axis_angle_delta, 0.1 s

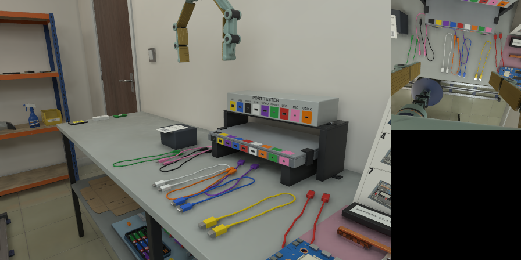R 706 -354 341, 0 0 -100, 0 -100 0, 176. Camera 268 -917 343, 56 79 -25, 81 -59 -4

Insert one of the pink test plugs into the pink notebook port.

position: 0.0 0.0 -1.9
